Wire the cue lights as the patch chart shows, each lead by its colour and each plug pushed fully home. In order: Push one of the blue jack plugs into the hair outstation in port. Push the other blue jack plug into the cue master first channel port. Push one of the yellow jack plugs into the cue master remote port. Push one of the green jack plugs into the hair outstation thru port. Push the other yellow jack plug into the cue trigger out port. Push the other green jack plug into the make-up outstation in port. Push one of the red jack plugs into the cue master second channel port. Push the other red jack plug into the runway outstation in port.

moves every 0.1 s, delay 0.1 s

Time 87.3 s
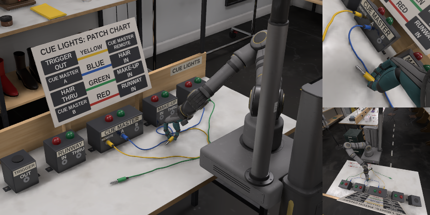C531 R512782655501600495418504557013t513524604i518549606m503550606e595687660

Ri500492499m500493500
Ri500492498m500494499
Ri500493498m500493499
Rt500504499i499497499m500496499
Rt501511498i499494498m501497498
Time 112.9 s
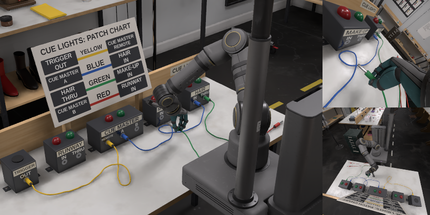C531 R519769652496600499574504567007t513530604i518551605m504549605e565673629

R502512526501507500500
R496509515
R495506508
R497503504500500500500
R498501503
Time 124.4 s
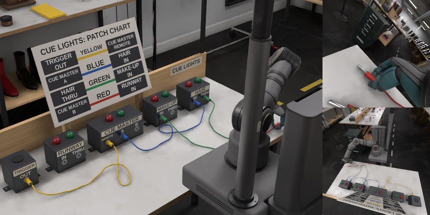C531 R619782674501600505570503428010t513527605i518551606m503549605e605689626

Rt501510497i499494498m500499499
Rt501516495i499490497m500497499
Ri499489496m500496498
R499502500t501514495i499488496m500495498
hold
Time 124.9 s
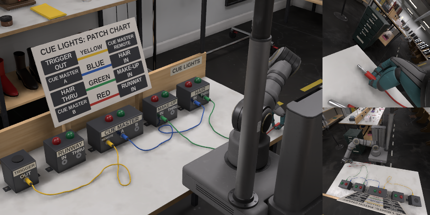C531 R619782674501600505570503428008t513530604i518551605m503549605e605689626

Rt502514495i500489496
Rm501495498
hold
hold
R499493501
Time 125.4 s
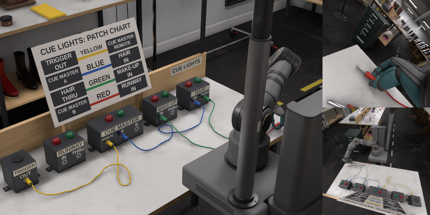C531 R618782674501600505570503428007t513529604i518550605m504548605e605689626

R498482501
R496467500500499500500
R490459497500497500500
R476462492500492500500
R460470486500486500500
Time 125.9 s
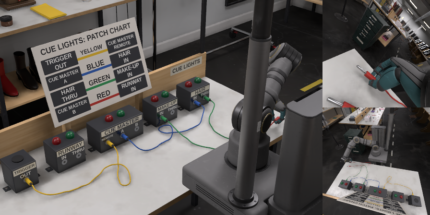C531 R615770673500600506572504431007t513529604i519550605m504548605e603679622

R447483482500481500500
R439493480500479500500e484477492
R436499479499478500500e483484497
R435501478499478500500
R436501478499478500500
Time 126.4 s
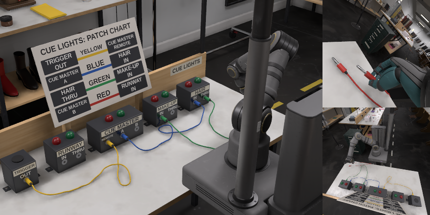C531 R593766666499600506588504453007t513529604i519550605m504548605e596669619

R436502478500478500500
R436502478500478500500
R436502478500478501500e476498508
R436501478499478501500e475502510
R436501478499478500500e473504511
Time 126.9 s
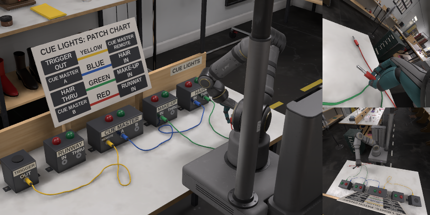C531 R565767656497600505599503485007t513529604i519550605m504548605e585667622

R436501479500477500500e470506512
R435501479500477500500
R436501479500478501500
R436502479500478501500
R436502479500478501500
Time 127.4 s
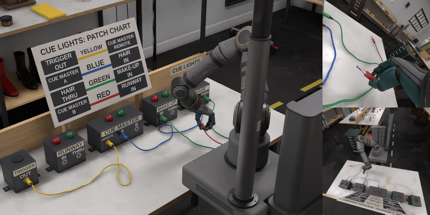C531 R537767647496600504598503519007t513529604i519550605m504548605e570670627

R436502478499477500500
R436501478500477500500e459517504
R437502480500478501500
R440505486500481501500
R446509493500484501500
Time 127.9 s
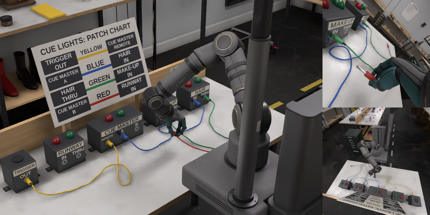C531 R509768638495600502586503550007t513529604i519550605m504548605e552677628

R460511501500489500500t503515495
R474511506
R487509508
R493506507
R497503505
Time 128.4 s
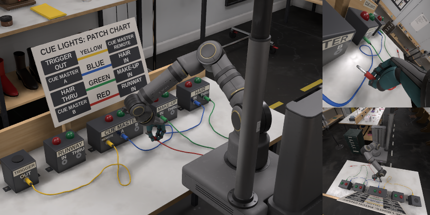C531 R494773639495600501580503560007t513529604i519550605m504548605e543684628

R499501503500500501500
hold
R500500501
hold
hold
R495501507499501500500
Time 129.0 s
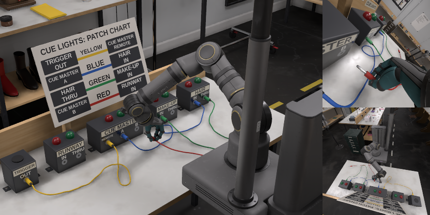C531 R494773640495600501580504560007t513529604i519550605m504548605e543684628

R490501513499502499500
R485502518499503499500
R484501519499503499500
R485501518
R488500516
